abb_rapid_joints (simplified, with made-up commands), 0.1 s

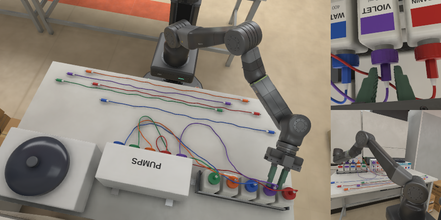R joints -47 59 50 -69 51 -88, 746 456 159, 87 -13 -47, 15 99 0, 24. Torso joints 347. Base. Camera 967 61 972, -46 -4 -89, -20 98 6
MoveAbsJ [-46.6,59.0,49.7,-68.8,50.9,-87.9], v10, fine, tool0;
g_MoveTo 24.0;
Set_torso [347.1];
Set_base [0.0,0.0,0.0];

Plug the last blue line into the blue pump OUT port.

MoveAbsJ [-47.9,57.2,51.6,-68.0,52.5,-87.7], v100, fine, tool0;
Set_base [0.2,0.0,0.0];
